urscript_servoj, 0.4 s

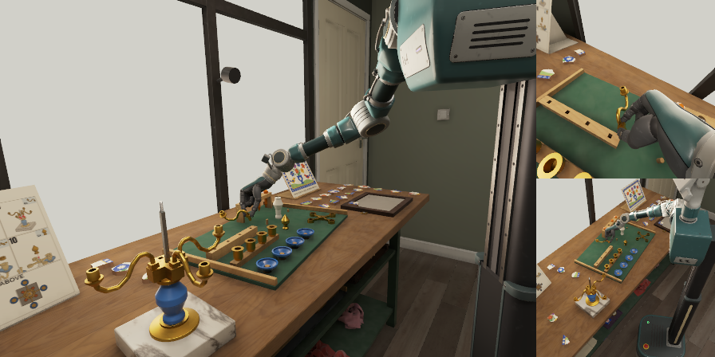R joints 8 56 -25 71 91 -30 -1, 512 -405 88, 7 45 -89, 97 -23 -4, 2, tips 14 33 124, 17 57 126, 6 45 63, -10 43 56, -22 42 51. Torso joints 891. Base. Camera 248 553 399, 19 -96 -19, -98 -18 -4
servoj([0.1313, 0.9786, -0.4355, 1.2357, 1.5863, -0.5181, -0.0254])
rq_move(249)
set_thumb([0.014, 0.033, 0.124])
set_index([0.017, 0.057, 0.126])
set_middle([0.006, 0.045, 0.063])
set_ring([-0.010, 0.043, 0.056])
set_little([-0.022, 0.042, 0.051])
set_torso([0.891])
set_base([0.000, 0.000, 0.0000])

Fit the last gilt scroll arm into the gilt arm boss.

servoj([0.0290, 0.8626, -0.2275, 1.1453, 1.9181, -0.5984, -0.2473])
rq_move(255)
set_thumb([0.017, 0.049, 0.119])
set_index([0.019, 0.040, 0.119])
set_base([0.000, 0.000, 0.0004])
